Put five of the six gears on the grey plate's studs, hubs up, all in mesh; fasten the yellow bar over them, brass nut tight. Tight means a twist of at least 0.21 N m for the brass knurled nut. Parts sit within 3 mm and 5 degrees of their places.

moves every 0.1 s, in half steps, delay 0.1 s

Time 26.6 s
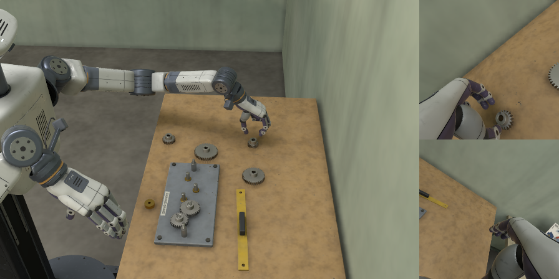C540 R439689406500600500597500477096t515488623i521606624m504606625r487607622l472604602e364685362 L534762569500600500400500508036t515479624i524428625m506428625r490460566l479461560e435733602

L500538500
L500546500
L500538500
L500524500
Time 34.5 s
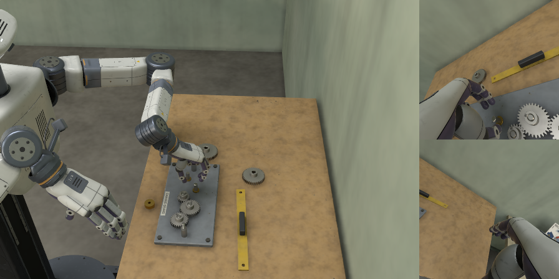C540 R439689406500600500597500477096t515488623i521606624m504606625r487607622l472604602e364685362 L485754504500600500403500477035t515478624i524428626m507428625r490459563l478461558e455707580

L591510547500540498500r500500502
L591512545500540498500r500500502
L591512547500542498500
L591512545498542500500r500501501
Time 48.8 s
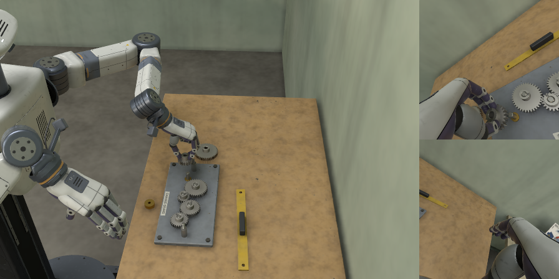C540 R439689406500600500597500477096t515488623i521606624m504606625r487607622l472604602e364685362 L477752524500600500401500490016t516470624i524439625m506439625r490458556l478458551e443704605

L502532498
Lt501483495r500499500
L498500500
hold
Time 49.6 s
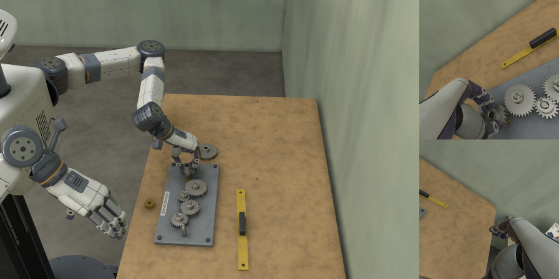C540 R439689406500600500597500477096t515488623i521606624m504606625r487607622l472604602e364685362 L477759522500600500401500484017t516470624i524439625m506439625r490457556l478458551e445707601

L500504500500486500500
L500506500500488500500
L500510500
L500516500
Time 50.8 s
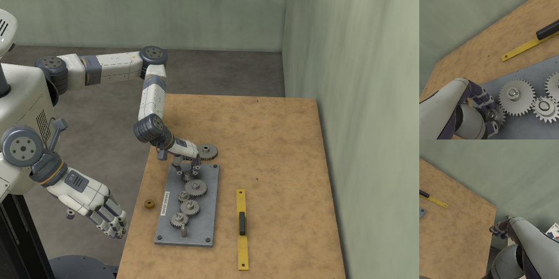C540 R439689406500600500597500477096t515488623i521606624m504606625r487607622l472604602e364685362 L478767522500600500404500474017t515470624i524439625m506439625r490457556l478458551e446711598

L500502500t500492498i499505499m500505498
Lt500501500i500501500m500501500
Lt500502500i500498500m500498500
Lt500504500i500496500m500496500
Lt500505500i500493500m500492500r500501502l500501501
Li500493500m500492500r500502504l500500503
L500502500t500501500i500494500r500501503l500501504
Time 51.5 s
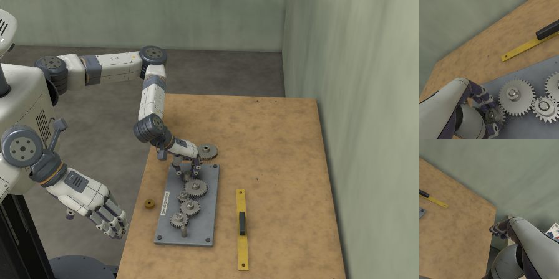C540 R439689406500600500597500477096t515488623i521606624m504606625r487607622l472604602e364685362 L477767522500600500403500474024t515474624i523435626m506435625r490457557l478458551e446711598

Li500496500m501496500r500501506l501503504
L500488500l501502505
L502466498t500499500i500501500m501498500r500501505
L513444488i500502500m500501500
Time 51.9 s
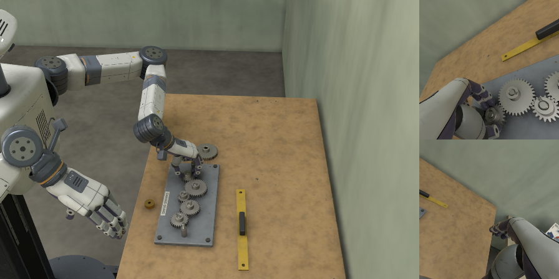C540 R439689406500600500597500477096t515488623i521606624m504606625r487607622l472604602e364685362 L477767522500600500403500474032t515476624i524429626m507429625r490459563l479461556e446711598

L528432470500504500500m500503500r500500502l500500502
L546444448500508500500t500498500m499501500r500500501
L560474432500512500500t500492498i500504499m499503499r500500499l500500499e532480439
L567498425500514500500t500497500i500502500m500502500r500500501l501500500
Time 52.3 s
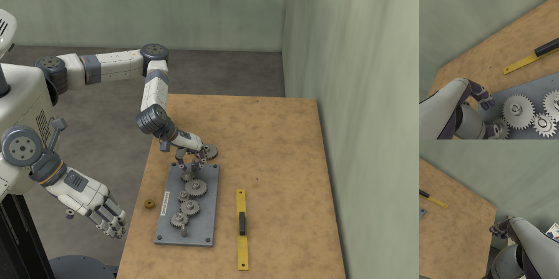C540 R439689406500600500597500477096t515488623i521606624m504606625r487607622l472604602e364685362 L482755516500600500403500476029t515475624i523431626m507431625r490460566l479461559e450707593

L571508422500514500500t500492498i500505499m500505499r500500499l500500499
L570512420500514500500t500501500i500501500m501500500r500500501l500500501
L572514420500514498500t500503500i500499500m500501500
L572514420500514498500i500498501m500499501
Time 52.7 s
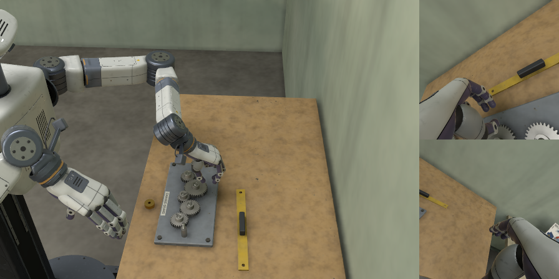C540 R439689406500600500597500477096t515488623i521606624m504606625r487607622l472604602e364685362 L496756500499600500401499486018t515468623i524435625m506434625r490460565l479461559e456706579

L571514422500514498500t500503501e514502422
L569514423500514498500e511500416
L567516425498514498500e506506419
L556522436498512498500e501510429
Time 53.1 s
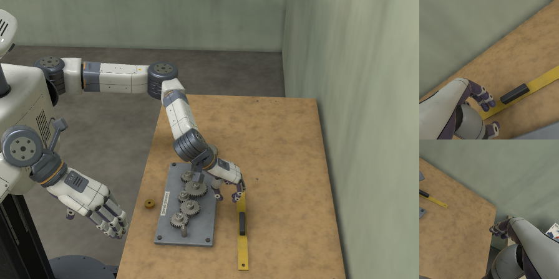C540 R439689406500600500597500477096t515488623i521606624m504606625r487607622l472604602e364685362 L510758484499600501400499496025t515473624i524433626m506433625r490460566l478461560e459707562

L539528459
L521526477500504498500
L509516491
hold
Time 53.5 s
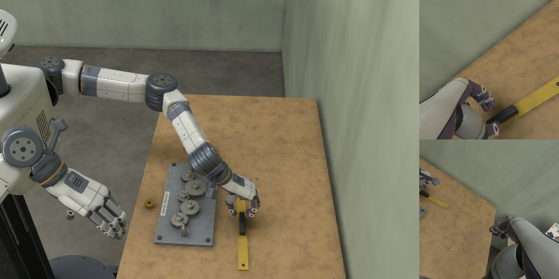C540 R439689406500600500597500477096t515488623i521606624m504606625r487607622l472604602e364685362 L519763474499600500400499502025t515473624i524433626m506433625r490460566l478461560e458709550

hold
hold
L500520500
L500540500
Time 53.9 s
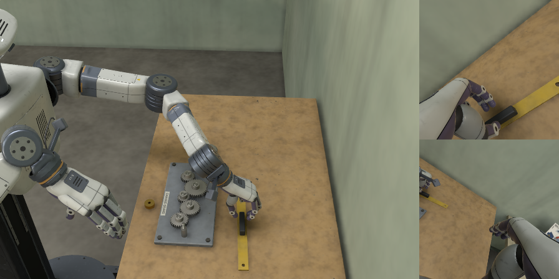C540 R439689406500600500597500477096t515488623i521606624m504606625r487607622l472604602e364685362 L519764474500600500400500502025t515473624i524433626m506433625r490460566l478461560e458709550

L500546502
L502538502
L500524500
hold
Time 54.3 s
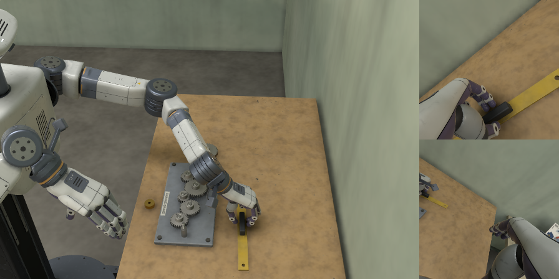C540 R439689406500600500597500477096t515488623i521606624m504606625r487607622l472604602e364685362 L520771474500600500400500502025t515473624i524433626m506433625r490460566l478461560e458713550

L500500500
Lt500495500i500506500m500505500
hold
Li500507499m500506499
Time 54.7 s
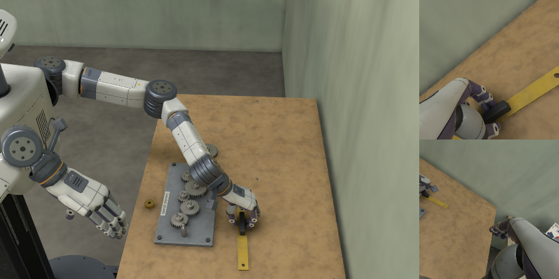C540 R439689406500600500597500477096t515488623i521606624m504606625r487607622l472604602e364685362 L519773474500600500400500502023t515472624i524434626m506434626r490460566l478461560e457714549

Lt500496500i500507499m500506499
Li500502500m500505500
Lt500501500m500504500
Lt500493498i499504499m500502499r500500499l501500499
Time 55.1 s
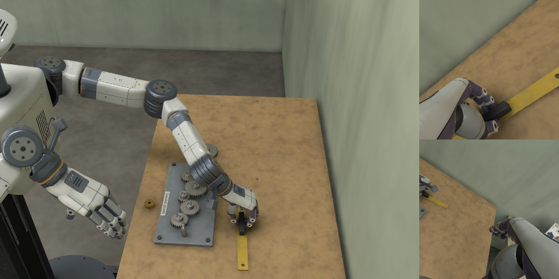C540 R439689406500600500597500477096t515488623i521606624m504606625r487607622l472604602e364685362 L520773474500600500400500502013t515469625i524440626m506440625r490460566l478461560e457714549

Lt501484495i499508497m499505497r500500497l501500497
Lt502477492i498511496m499508495
Lt502479492i498510496r500500497
Lt502479492i498511496m500509496r500500497l501500498
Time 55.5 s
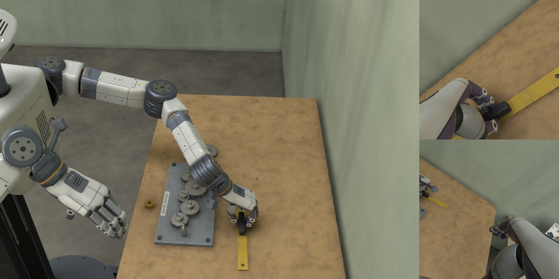C540 R439689406500600500597500477096t515488623i521606624m504606625r487607622l472604602e364685362 L519773474500600500400500502011t515467624i524441625m506441625r490460563l479461557e457714549

Ll501500498
Lr500500497l500500498
Lr500500497l500500498
L491494505
L474484516r500499497l500499498
L453470528500502500500e505482554
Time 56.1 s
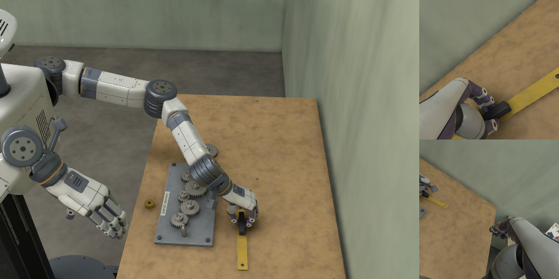C540 R439689406500600500597500477096t515488623i521606624m504606625r487607622l472604602e364685362 L519773475500600500400500502011t515467624i524441625m507441625r490460559l479461554e457714550

L434458539e503474570
L423454546500502500500r499499499l500499499
L420450549500504500500
L420452549
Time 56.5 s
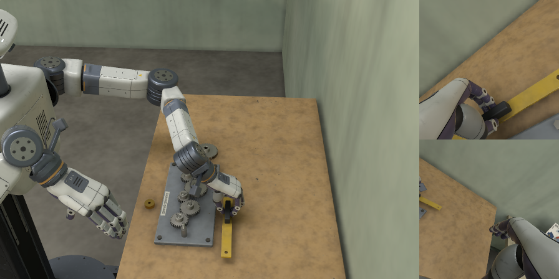C540 R439689406500600500597500477096t515488623i521606624m504606625r487607622l472604602e364685362 L507765482501600500400501503011t515466624i524441625m507441625r490459557l479460552e458710563

L420450549500504502500m499510495r500499499l500499499
L420454549e489474558
L422456548
L431470541502502502500
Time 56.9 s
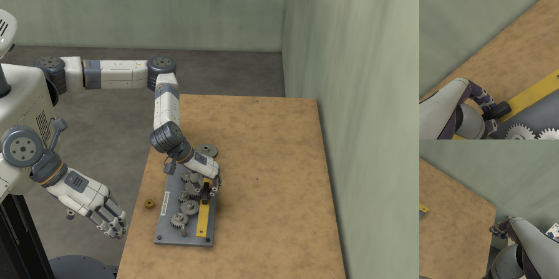C540 R439689406500600500597500477096t515488623i521606624m504606625r487607622l472604602e364685362 L491756492501600499400501506011t515467624i524441625m506441625r490458556l478458551e456707577

L449490529
L470502516500502502500
L489504507
L498500502
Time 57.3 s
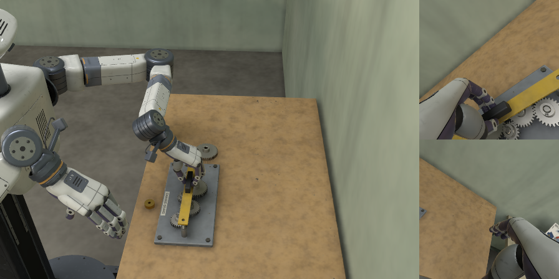C540 R439689406500600500597500477096t515488623i521606624m504606625r487607622l472604602e364685362 L480753498500600500400500507011t515467624i524441625m506441625r490458556l478458551e454705584

hold
hold
L500508500
L502518500500498500500
L502522500
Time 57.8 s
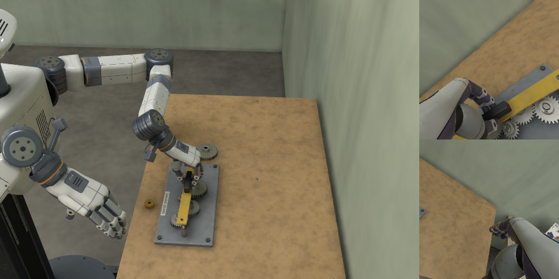C540 R439689406500600500597500477096t515488623i521606624m504606625r487607622l472604602e364685362 L480753499500600500400500507011t515467624i524441625m506441625r490458556l478458551e454706584

L500520500500498500500
L498518500
L498518500
L500520500
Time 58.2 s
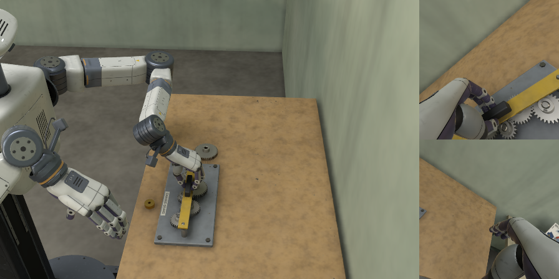C540 R439689406500600500597500477096t515488623i521606624m504606625r487607622l472604602e364685362 L480758499500600500400500506011t515467624i524441625m506441625r490458556l478458551e454708584

L500520500e500502500
hold
L500502500
hold
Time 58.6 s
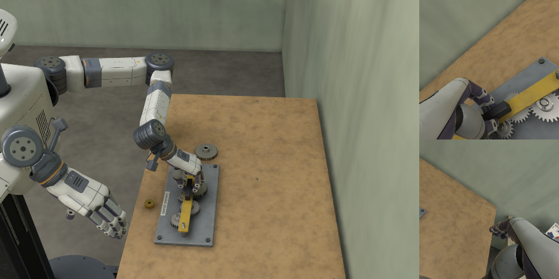C540 R439689406500600500597500477096t515488623i521606624m504606625r487607622l472604602e364685362 L480761499500600500400500506011t515467624i524441625m506441625r490458556l478458551e453709584

Lt503479493r500499500
hold
Lt502489497i499506498m500505498
Lt500500499i500501500m500501500r500501500
Lt500502500i500498500m500498500r500501500
Lt500503500i500496500m500496500
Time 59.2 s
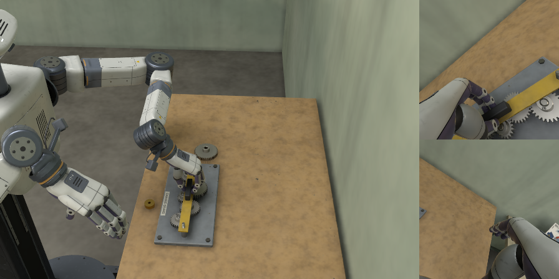C540 R439689406500600500597500477096t515488623i521606624m504606625r487607622l472604602e364685362 L480761499500600500400500506013t515468624i524441626m506440625r490457556l478458551e453709584

Lt500502500
Lm500498500
Li500498500r500501502l500501502
Lm500499500r500501504l500501503
L496484499500498500500t500511500i500488500m500488500l501502506
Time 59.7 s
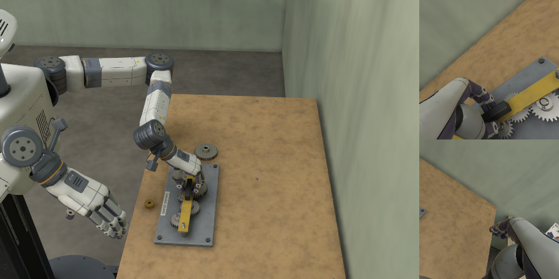C540 R439689406500600500597500477096t515488623i521606624m504606625r487607622l472604602e364685362 L480761499500600500400500506019t515471624i524437626m506437625r490458556l478458551e453709584

L492458499500496500500t500512500i500488500r500501506l500501504
L477450497500486500500m500490500r500501505l500500503
L455464494500472500500r500501504l500500502
L436490492500464500500e514506450
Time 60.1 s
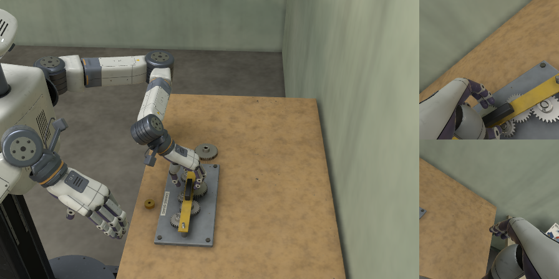C540 R439689406500600500597500477096t515488623i521606624m504606625r487607622l472604602e364685362 L478755498500600500400500501041t515481624i524425626m506425625r490460563l478460556e454707583

L432510491502460500500r500500502e517500441
L432522491502458500500l501500501e518488435
L432526493502460500500e515480431
L432526493500460502500l500500501e514476434
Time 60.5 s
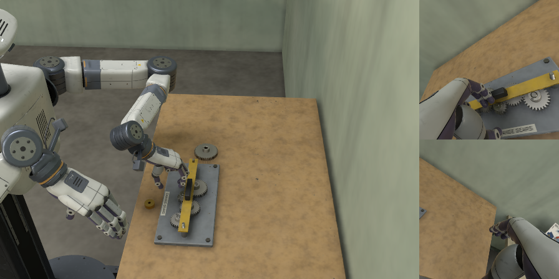C540 R439689406500600500597500477096t515488623i521606624m504606625r487607622l472604602e364685362 L465756497500600500403500475043t515483624i524424626m506424625r490460566l478460558e457706572

L434528492500460502500l500501501e509482428
L445530493500466502500e506484439
L459536495502476500500e504490451
L478530499502486500500e502494471
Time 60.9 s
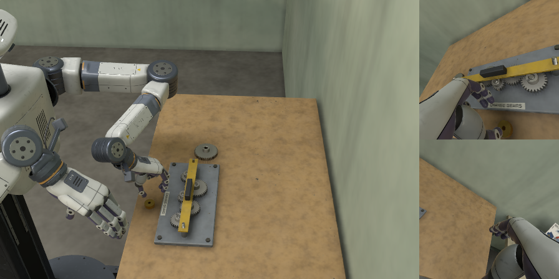C540 R439689406500600500597500477096t515488623i521606624m504606625r487607622l472604602e364685362 L452761495500600499413500450043t515483624i524424626m506424625r490460566l479461559e459702558

L490516499500494502500e500498488
hold
hold
hold
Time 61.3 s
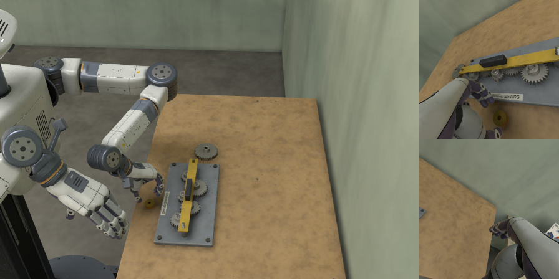C540 R439689406500600500597500477096t515488623i521606624m504606625r487607622l472604602e364685362 L449765495500600500417500445043t515483624i524424626m506424625r490460566l479461559e459702555

L500520500e499494492
L500538500e500486486
L500542500e499484480
L502534500e500484482
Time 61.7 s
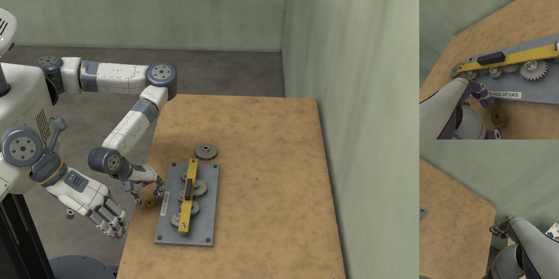C540 R439689406500600500597500477096t515488623i521606624m504606625r487607622l472604602e364684362 L448769495500600500417500445043t515483624i524424626m506424625r490460566l479461559e459701553

L502518500e498488486
L500508500
hold
Lt500495500i500506500m500505500
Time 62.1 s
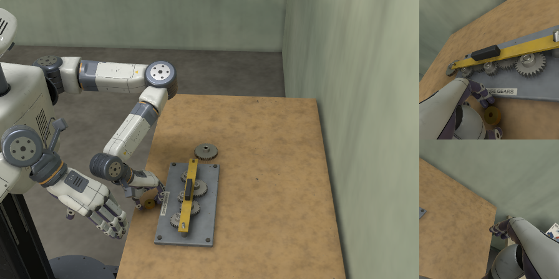C540 R439689406500600500597500477096t515488623i521606624m504606625r487607622l472604602e364684362 L449773495500600500417500445043t515483624i524424626m506424625r490460566l479461559e459698551

hold
Li500506500
Lt500497500i500506500m500505500
Lt500497500i500506500
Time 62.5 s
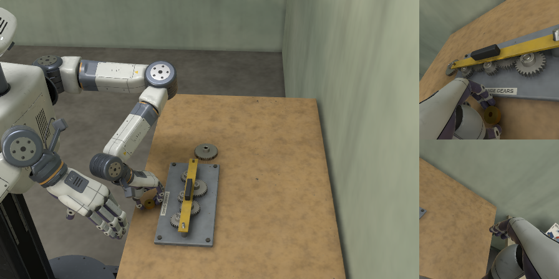C540 R439689406500600500597500477096t515488623i521606624m504606625r487607622l472604602e364684362 L449774495500600500417500445034t515478624i524430626m506429625r490460566l479461559e459698551

Lt500497500i500506500m500505500
Lt500497500m500505500
Lt500501500i499501499m500505500
Lt500498500i499503499m500501500
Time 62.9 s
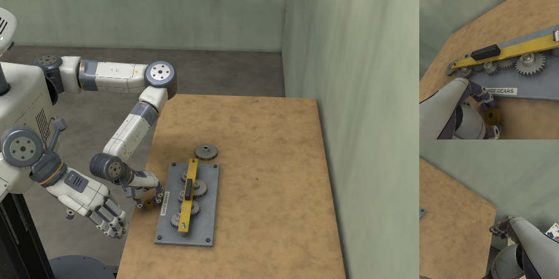C540 R439689406500600500597500477096t515488623i521606624m504606625r487607622l472604602e364684362 L449774495500600500417500445027t515477624i524435626m506434625r490460566l479461559e459698551

Lt501492499i499505499m500502499r500500499l500500499
Lt501486497i499507498m500503498r500500497l501500497
Lt501489498i499506499
Lt501488497i499507498m500504498r500500497
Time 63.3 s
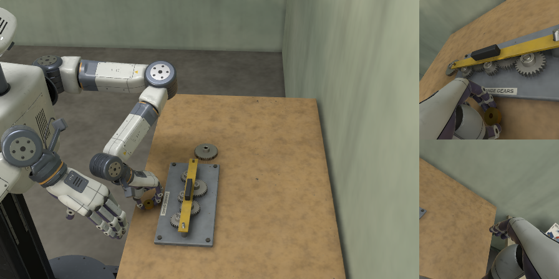C540 R439689406500600500597500477096t515488623i521606624m504606625r487607622l472604602e364684362 L449773495500600500417500445026t515476624i524436625m507435625r490460564l479461558e459698551

Lt501489498m499505499r500500497l501499497
hold
Lt501488497r500500497
Lm500505498r500500497l500500498
Li499507498l500500498
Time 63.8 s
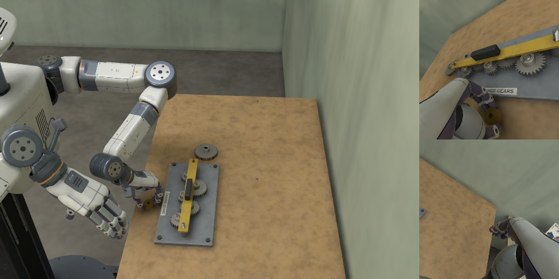C540 R439689406500600500597500477096t515488623i521606624m504606625r487607622l472604602e364684362 L449774495500600500417500445025t515476624i524436625m506435625r491460561l480460554e459698551

L504488498500498500500t501487497r500499497l500500498
Re500500500 L509464491500494500500l500499498e501460490
L523444477500488500500i499508498m500506498e497440476
L541438456500478500500t502486497r499499499e496446466
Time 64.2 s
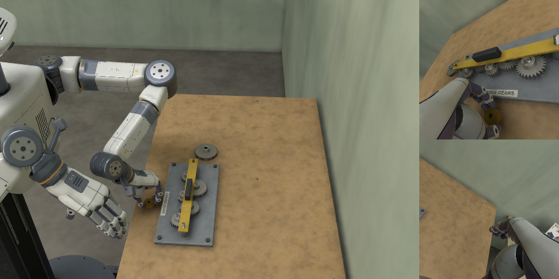C540 R439689406500600500597500477096t515488623i521606624m504606625r487607622l472604602e364684362 L449771494500600500418500443025t514476624i524436625m506435625r491460557l479460552e459696550

L553442441500470500500t502485497l500499500
L564448431500466500500r499498499e491470443
L565456429500464500500e485468429
L567454427500464500500e482480426
